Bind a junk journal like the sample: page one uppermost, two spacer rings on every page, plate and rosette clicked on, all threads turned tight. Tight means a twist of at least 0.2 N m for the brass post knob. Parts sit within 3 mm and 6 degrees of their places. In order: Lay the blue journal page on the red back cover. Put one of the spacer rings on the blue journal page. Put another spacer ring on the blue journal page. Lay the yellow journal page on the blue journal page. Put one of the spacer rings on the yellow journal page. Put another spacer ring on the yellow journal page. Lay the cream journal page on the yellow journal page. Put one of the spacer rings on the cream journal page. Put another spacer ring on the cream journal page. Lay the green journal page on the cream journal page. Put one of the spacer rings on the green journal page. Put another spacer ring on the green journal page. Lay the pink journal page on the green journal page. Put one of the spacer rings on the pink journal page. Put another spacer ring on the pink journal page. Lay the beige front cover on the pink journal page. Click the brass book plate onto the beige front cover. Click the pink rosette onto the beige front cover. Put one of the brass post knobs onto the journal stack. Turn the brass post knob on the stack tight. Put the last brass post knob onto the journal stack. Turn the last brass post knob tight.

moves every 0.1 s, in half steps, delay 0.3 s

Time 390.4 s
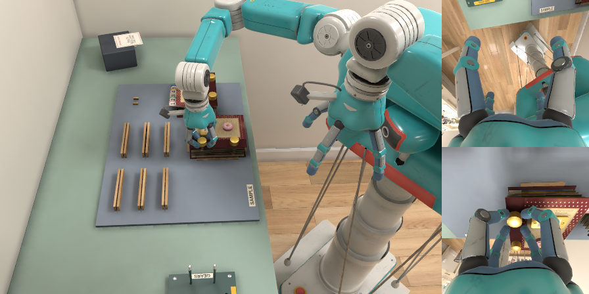C549 R494703434511599496563496577031t500478623i522500623m500522622r477500623e512644504 L552621359500600500435500576126t500573623i573500623m500427623r427500623e603587311

R501498503500502500500t500503501i497500501m500497501r505500500
R499498502500508500500t500505500m500495500
R500496500502514501500t500506500i496500501m500494500r506500500
R500498500503516499500t500507499i494500500m500494500r506500500
R502498501503516499500t500507499i494500500m500494500r506500500
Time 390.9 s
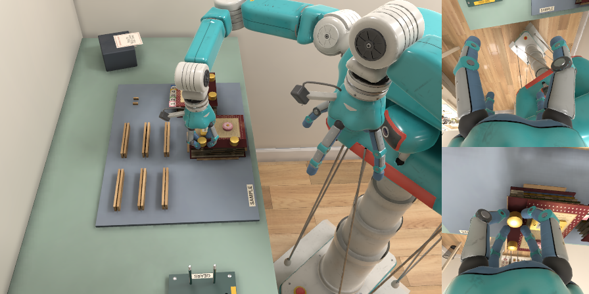C549 R494703434512599496560496580030t500478624i522500623m500522624r478500624e512644504 L552621359500600500435500576126t500573623i573500623m500427623r427500623e603587311

R502498501501514498500t500508499i493500499m500494500r506500500
R504500502501516498500t500509498i491500498m500493499r507500499e504508502
R503500503503528499500t500510498i490500498m500491498r509500498
R503500503505544498500t500508496i491500496m500492496r508500496
R504502502510574498500t500518491i478500488m500478488r522500488
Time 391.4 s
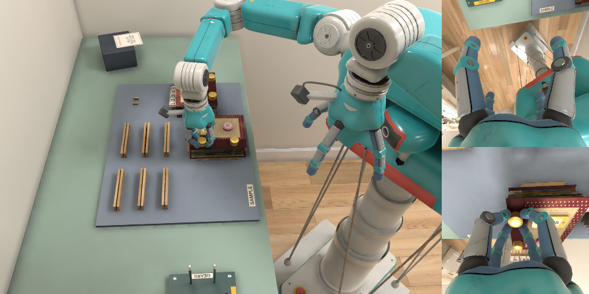C549 R493703434512599496571494570023t500481625i519500625m500517625r483500625e512644504 L552621359500600500435500576126t500573623i573500623m500427623r427500623e603587311

R504502502513602495500t500526485i468500479m500468479r532500479
R503500503513614495500t500528484i465500477m500465476r535500477
R505500504514618493500r534500477
R505500504514618493500
R505500504514618493500
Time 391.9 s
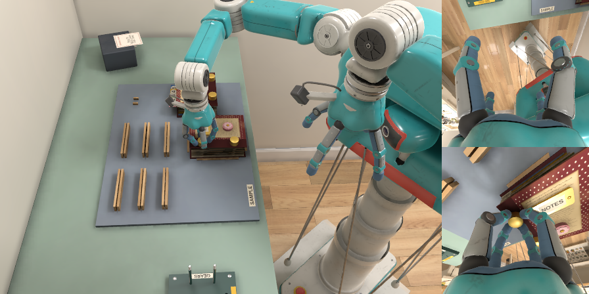C549 R493703434511599496599490503022t500482625i519500625m500517625r484500625e512645504 L552621359500600500435500576126t500573623i573500623m500427623r427500623e603587311

R505500504514618493500
R507500503514618493500
R507500503514618493500e504518500
R507500503514618493500
R507500503515616491500
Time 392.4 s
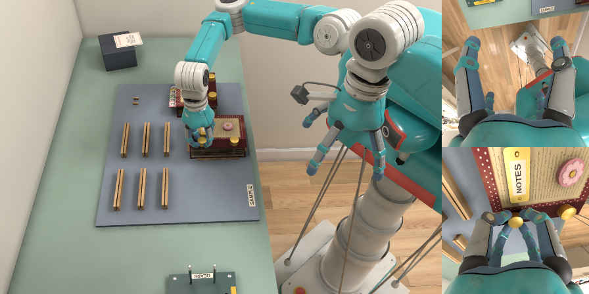C549 R493703434510599496549491413022t500482625i518500625m500517625r483500625e513647504 L552621359500600500435500576126t500573623i573500623m500427623r427500623e603587311

R507500503514616493500m500467477
R507500503514618493500
R507500503514618493500
R507500503512618492500
R507500503512618492500
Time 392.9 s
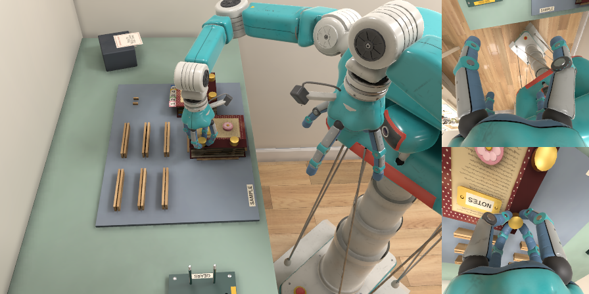C549 R493703434510599496446502416021t500483625i518500625m500518625r483500625e513651504 L552621359500600500435500576126t500573623i573500623m500427623r427500623e603587311

R507500503515618491500
R505500502515618491500
R504500502514618493500t500521486i470500479m500468478r530500479
R505502502514618493500t500526484i466500477e508526497
R505502504514618493500r535500477
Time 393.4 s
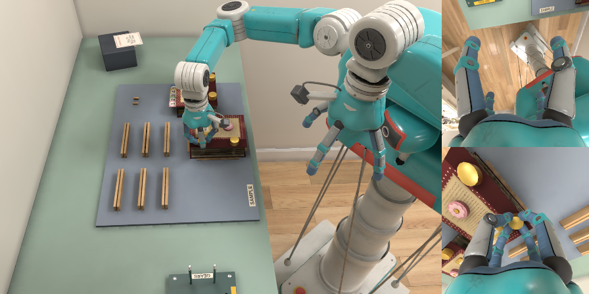C549 R493703434511599496401511508022t500483625i518500625m500518625r483500625e514654504 L552621359500600500435500576126t500573623i573500623m500427623r427500623e603587311

R505502504514618493500
R505502504514618493500r535500476
R505502504514610493500
R505500504509570495500m500468479r531500478
R505500502503528497500t500522486i469500479
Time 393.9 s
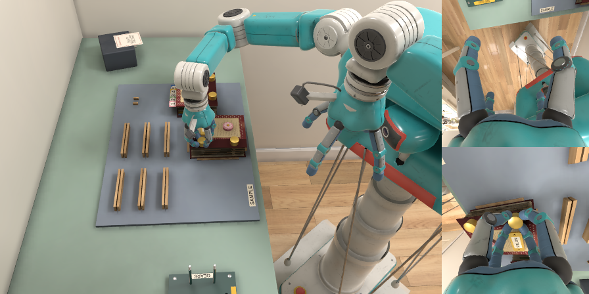C549 R493703434510599496451509587018t500484624i517500624m500516624r485500625e515658503 L552621359500600500435500576126t500573623i573500623m500427623r427500623e603587311

hold
hold
Rt500517490i475500485m500476485r524500485
R507502505t500506497i491500496m500491496r509500496
R507502505502498496500t500500499i501500500m500500499r500500499
Rt500497500i503500500m500503500r496500500
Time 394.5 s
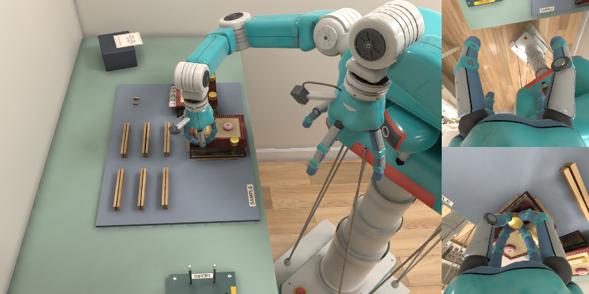C549 R493703434511599496491505600014t500486624i516500623m500514624r487500624e516660502 L552621359500600500435500576126t500573623i573500623m500427623r427500623e603587311

Rt500501498i502500499m500501498r498500498
Rt500497499i505500500m500504499r494500499
Rt500496499i508500500m500506499r493500499
Rt500496499i508500500
Ri508500500m500503500
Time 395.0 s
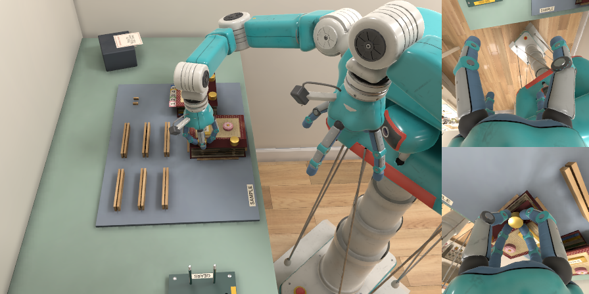C549 R493703434511599497491504599024t500481625i519500623m500518624r483500624e516660502 L552621359500600500435500576126t500573623i573500623m500427623r427500623e603587311

R502500501498496499500i507500501r499500500
R502500501498488499500
R500500500497484501500i505500502
R500500500497482501500
R499500502497474501500i505500502
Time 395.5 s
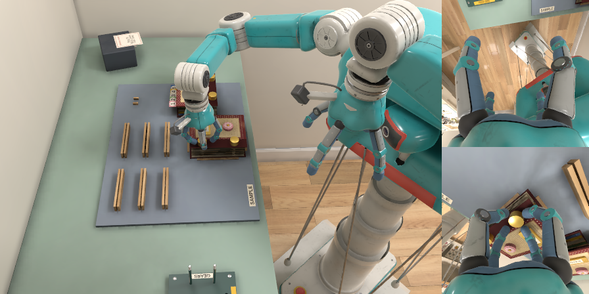C549 R494703435512599497490504599033t500477623i525500622m500523623r477500623e516660502 L552621359500600500435500576126t500573623i573500623m500427623r427500623e603587311

R500500500496462500500i504500503
R500500500493442501500
R500500500488418501500
R501500498486400502500
R501500498486394502500
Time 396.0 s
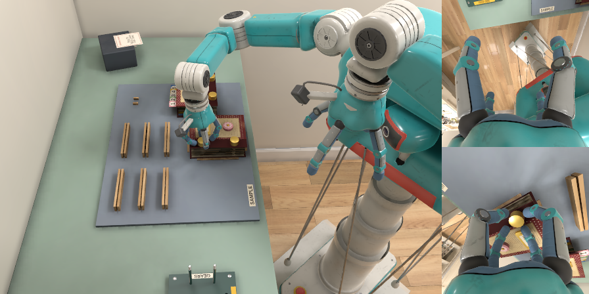C549 R494703435512599497469506595033t500477623i526500622m500523623r477500623e516659502 L552621359500600500435500576126t500573623i573500623m500427623r427500623e603587311

R501500498486392502500
R500500500488394503500i496500499
R500500500488394503500i495500499
R500500500486394502500i495500499m500502501
R500500500486394502500i497500499m500502501
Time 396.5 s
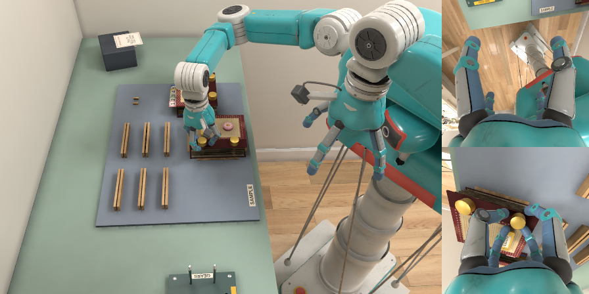C549 R494703435512599497408512536032t500477623i529500625m500522622r477500623e515655503 L552621359500600500435500576126t500573623i573500623m500427623r427500623e603587311

R502500501486396502500
R501500498486396502500m500502501
R500500500486396502500m500502501
R500500500489418504500r498500501
R500500500495458502500m500499500
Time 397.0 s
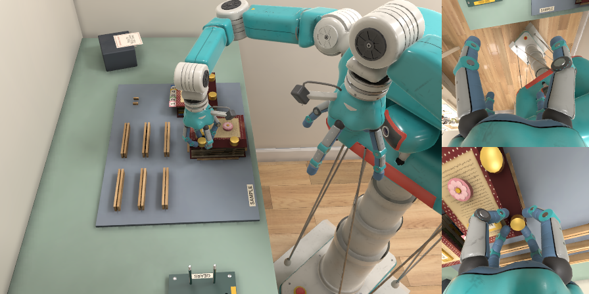C549 R494703435512599497418508443033t500477623i524500623m500523623r478500623e514652504 L552621359500600500435500576126t500573623i573500623m500427623r427500623e603587311

Rr497500501
hold
Rr496500501
R501498498500506500500t500505500i495500500m500494499r503500501
R498498495501514498500
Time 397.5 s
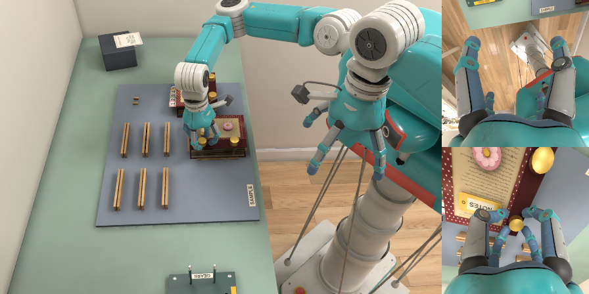C549 R494703435512599497462502407034t500477623i524500623m500524624r479500623e513650504 L552621359500600500435500576126t500573623i573500623m500427623r427500623e603587311

R496500494501516498500t500505500i495500500m500494500r504500501
R499500497503516499500t500505500i495500500m500495500r505500500
R501500498502514501500t500505500i495500500m500495500r505500500
R503500499500514500500t500506500i494500500m500499500r506500500
R503502499501522498500t500507499i493500499m500500499r507500499
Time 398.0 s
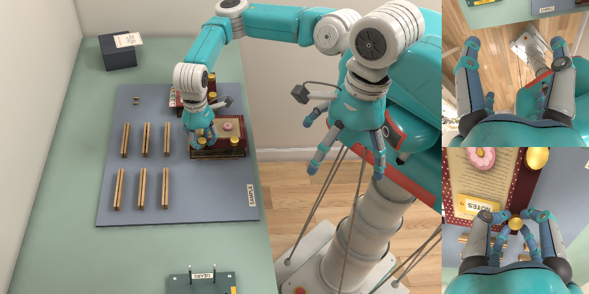C549 R493703434512599497454503411024t500482623i519500623m500519624r481500623e513650503 L552621359500600500435500576126t500573623i573500623m500427623r427500623e603587311

R503502499503536497500t500508499i492500499r508500499
R503504499508560497500t500510498i496500498r509500498
R505504498511588496500e505520498
R505504498512606497500t500511497r509500498
R505504498512614497500t500512497
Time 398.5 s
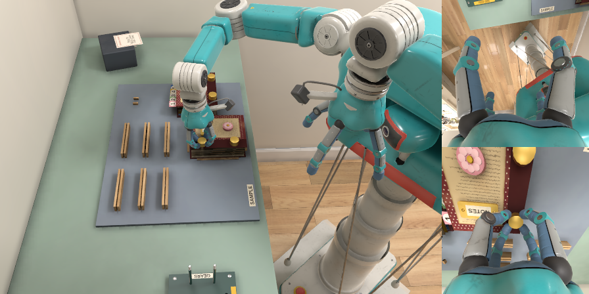C549 R493703434512599497435506424024t500482626i519500626m500519624r483500625e513651503 L552621359500600500435500576126t500573623i573500623m500427623r427500623e603587311

R504504495512616497500t500512497r508500499
R502504496513616495500t500510498i494500498r507500499
R497506497511590496500t500511497i492500497r508500498
R495508498505546498500t500507497i490500497r505500498
R492508499502516501500t500515492i477500491m500486495r514500492
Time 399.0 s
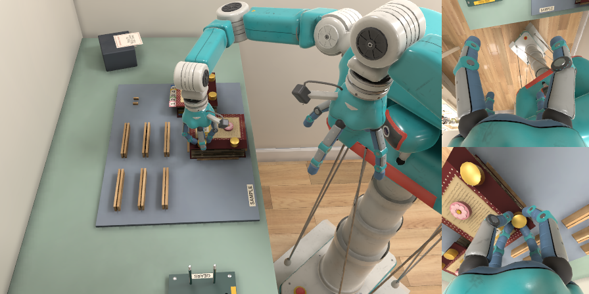C549 R494703434512599497401512501021t500487626i525500626m500521624r488500625e514654503 L552621359500600500435500576126t500573623i573500623m500427623r427500623e603587311

Rt500522486i466500483m500476488r523500484
Rt500527482i460500477m500470482r530500477
R493506497t500524484i463500479m500473484r526500480
R495502498t500509492i476500489m500486493r509500491
R497500497t500491497i493500496m500501499r488500499
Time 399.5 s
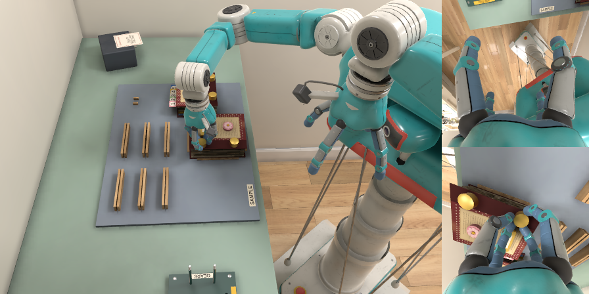C549 R495703434513599497409513540017t500489626i527500626m500520623r492500624e514656503 L553621359500600500435500576126t500573623i573500623m500427623r427500623e603587311

Rt500484498i500500498m500507501r481500500
R499498497499502502500m500509502
Rm500510502
Ri500500499m500506501
R500498500m500502501
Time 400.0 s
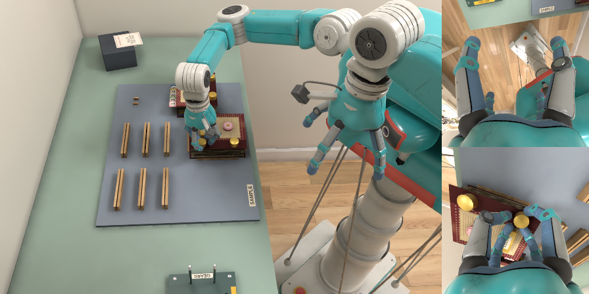C549 R495703434512599497410512541029t500479623i528500624m500521621r482500622e515656503 L552621359500600500435500576126t500573623i573500623m500427623r427500623e603587311

hold
Rr499500500
R500498500501500503500
hold
hold
hold
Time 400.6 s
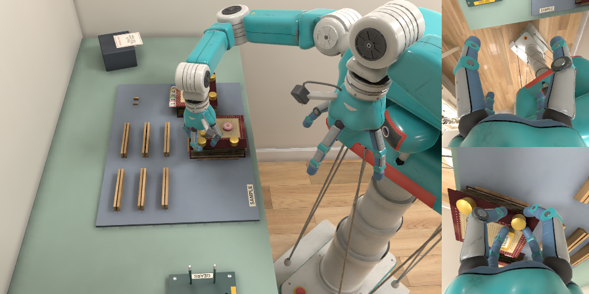C549 R494703434511599497410511541040t500473623i527500623m500527623r474500623e514656503 L552621359500600500435500576126t500573623i573500623m500427623r427500623e603587311

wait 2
R502498501499500502500
hold
R500498500m500500499
R500498500
R500498500502500501500
hold
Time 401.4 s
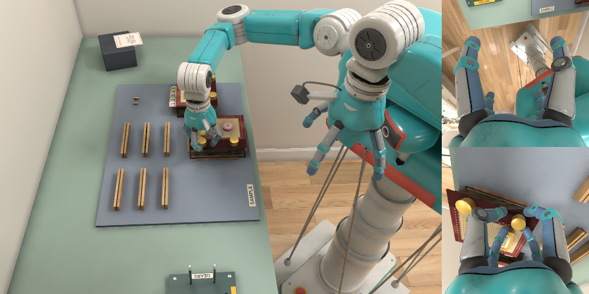C549 R494703434510600497409510541041t500473623i527500623m500527624r473500623e515656503 L552621359500600500435500576126t500573623i573500623m500427623r427500623e603587311

Rm500500501
R502498501499500502500
hold
hold
hold
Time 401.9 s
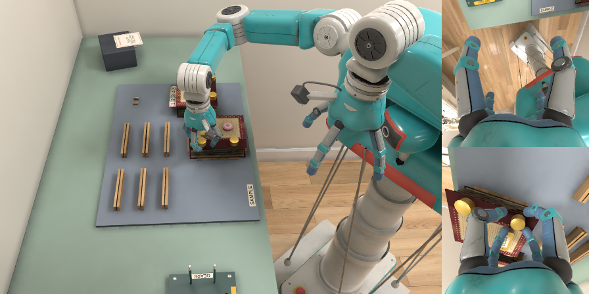C549 R494703434509600498409509541041t500473623i527500623m500527623r473500623e514656503 L552621359500600500435500576126t500573623i573500623m500427623r427500623e603587311

hold
R500498500501500503500
hold
hold
hold
hold
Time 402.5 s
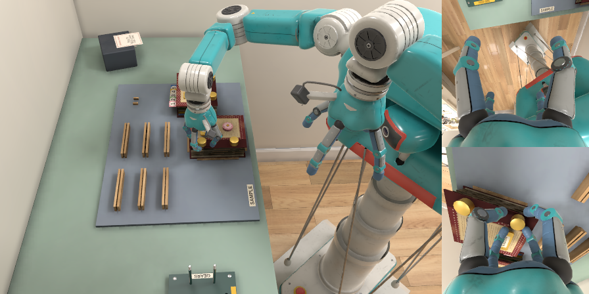C549 R494703434507600498409507541040t500473623i527500623m500527624r473500623e514656503 L552621359500600500435500576126t500573623i573500623m500427623r427500623e603587311

hold
hold
R501496498501500503500
hold
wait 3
R502498501499500502500
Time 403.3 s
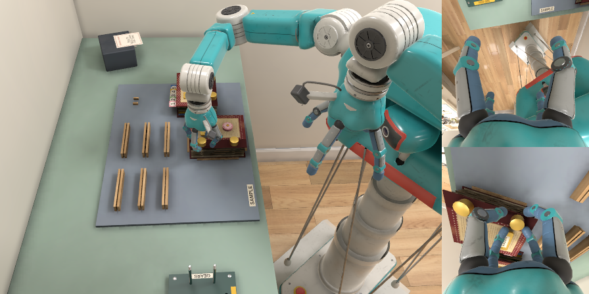C549 R494703433506600499409506541040t500473623i527500623m500527624r473500623e514656502 L552621359500600500435500576126t500573623i573500623m500427623r427500623e603587311

hold
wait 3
R500498500501500503500
hold
hold
hold
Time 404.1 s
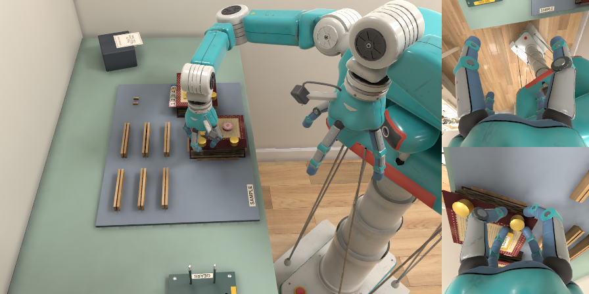C549 R494703433505600498409505541040t500473623i527500623m500527624r473500623e514656503 L552621359500600500435500576126t500573623i573500623m500427623r427500623e603587311

hold
hold
hold
hold
R500496500501500503500
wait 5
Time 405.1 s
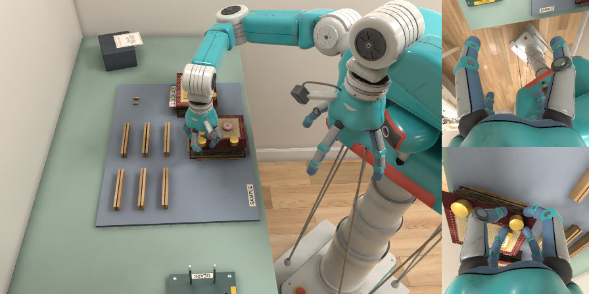C549 R494703433503600499409503541040t500473623i527500623m500527624r473500623e514655502 L552621359500600500435500576126t500573623i573500623m500427623r427500623e603587311

hold
R502498501499500502500
hold
hold
R500498500502500501500
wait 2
R502498501499500502500
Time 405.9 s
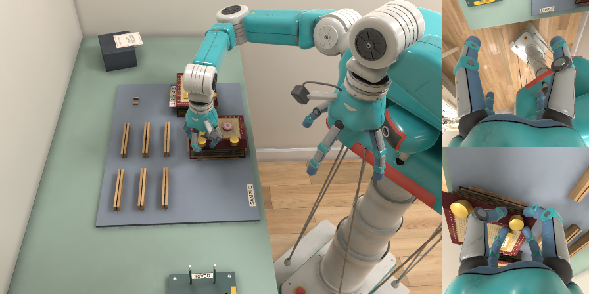C549 R494703433502600499409503541040t500473623i527500623m500527624r473500623e514655503 L552621359500600500435500576126t500573623i573500623m500427623r427500623e603587311

hold
hold
R500496500
hold
R500496500501500503500
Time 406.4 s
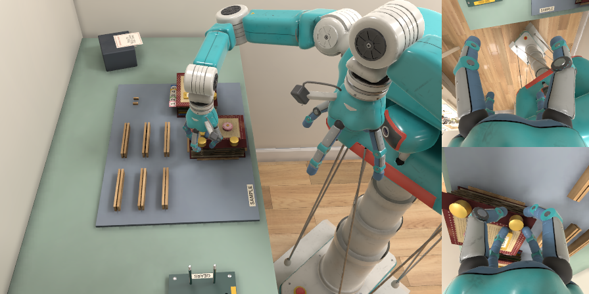C549 R493703433501600499409501541040t500473623i527500623m500527624r473500623e514655502 L552621359500600500435500576126t500573623i573500623m500427623r427500623e603587311

hold
R502498501
hold
R502498501
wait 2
R502498501500498500500t500502500i498500500m500496499r502500500
R502498501500496500500t500503499i497500499m500495498r503500499
R500498500500496500500t500502499i498500499m500497499r502500499
R500498500500496500500t500502499i497500499m500497499r503500499
